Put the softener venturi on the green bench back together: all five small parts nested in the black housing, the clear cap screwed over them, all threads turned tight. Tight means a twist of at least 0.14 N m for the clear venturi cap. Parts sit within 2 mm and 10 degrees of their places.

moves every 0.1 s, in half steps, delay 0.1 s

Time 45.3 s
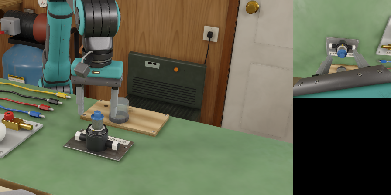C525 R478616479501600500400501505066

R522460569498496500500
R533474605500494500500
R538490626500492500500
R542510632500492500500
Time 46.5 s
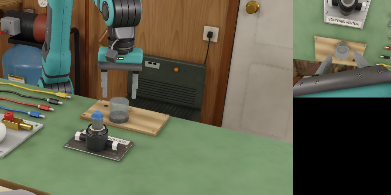C525 R489621513500600500400500498066

hold
hold
R500514502
R500534502
R500554502
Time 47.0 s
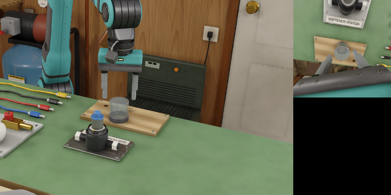C525 R489622513500600500400500498066

R500560502
R499550502
R499534502
R499516502
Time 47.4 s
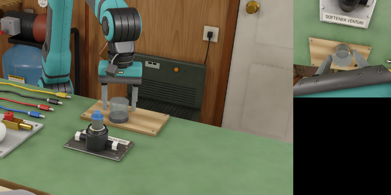C525 R489632513500600500400500498066

hold
hold
hold
R500498502500500500460
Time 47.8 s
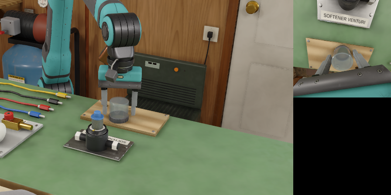C525 R489634513500600500400500498066

R500498502500500500460
R498498500500500500460
R498498500500500500490
R498494500500500500490
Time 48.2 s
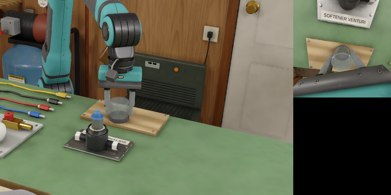C525 R489634513500600500400500498052

R498478500500500500490
R497454495
R492422475500496500500
R484400453500494500500
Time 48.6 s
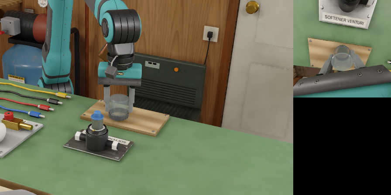C525 R489628512500600500400500497052

R475392426500492500500
R468392407500490500500
R462400392500490500500
R460416382500490500500
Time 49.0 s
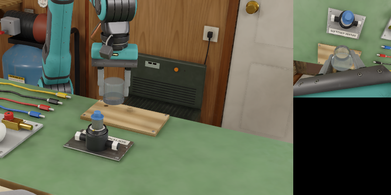C525 R485613500500600500400500493052

R460454382498492500500
R464498392498492500500
R474546424
R486574460
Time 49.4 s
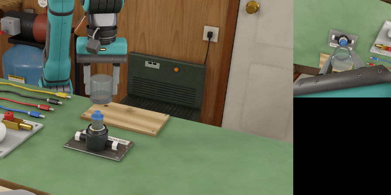C525 R479606482500600501401500488052

R495574489
R498558500
R500536502
R500520502
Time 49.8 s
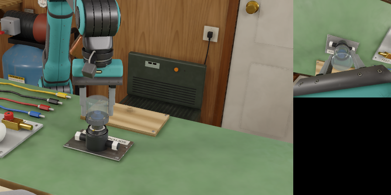C525 R478618478500600500401500487052

R500508502
hold
hold
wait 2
R500500502
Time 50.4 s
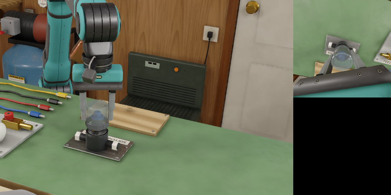C525 R478620478500600500401500487052

R500502502
R499506502
R499508502
R499508502
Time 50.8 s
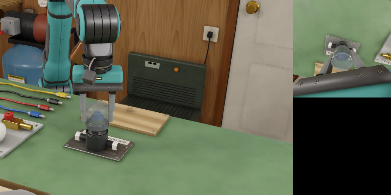C525 R478621478500600500401500487052

R500506502
hold
hold
R500498502500544500500
